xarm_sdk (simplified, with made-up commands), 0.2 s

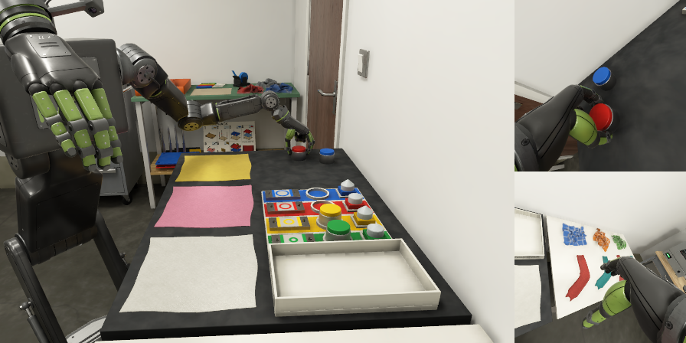R 528 -171 351, 0 0 -100, 100 0 0, 96, tips 15 -12 123, 21 106 124, 4 106 125, -13 107 122, -28 104 102. L 256 733 29, 1 2 -100, -74 -67 -2, 49, tips 16 -14 124, 24 -78 125, 6 -78 125, -10 -40 63, -21 -40 58. Base. Camera 978 -369 494, -60 70 -38, 77 64 -2
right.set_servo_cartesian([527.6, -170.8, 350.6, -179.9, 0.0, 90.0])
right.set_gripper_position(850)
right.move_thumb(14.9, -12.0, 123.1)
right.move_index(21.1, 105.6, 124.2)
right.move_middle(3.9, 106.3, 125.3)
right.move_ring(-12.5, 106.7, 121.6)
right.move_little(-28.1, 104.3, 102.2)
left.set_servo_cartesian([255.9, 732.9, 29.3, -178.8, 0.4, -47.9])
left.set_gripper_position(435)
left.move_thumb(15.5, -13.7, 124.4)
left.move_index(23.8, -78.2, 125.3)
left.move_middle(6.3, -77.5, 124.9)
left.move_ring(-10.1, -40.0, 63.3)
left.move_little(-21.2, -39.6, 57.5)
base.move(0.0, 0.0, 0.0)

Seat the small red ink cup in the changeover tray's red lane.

right.set_servo_cartesian([527.6, -171.0, 350.6, -179.9, 0.0, 90.0])
left.set_servo_cartesian([255.9, 732.9, 29.6, -178.7, 0.4, -47.9])
left.set_gripper_position(302)
left.move_thumb(16.5, -35.7, 120.4)
left.move_index(22.8, -66.2, 123.3)
left.move_middle(6.3, -65.5, 121.9)
left.move_ring(-10.1, -40.0, 60.3)
left.move_little(-21.1, -39.9, 54.5)
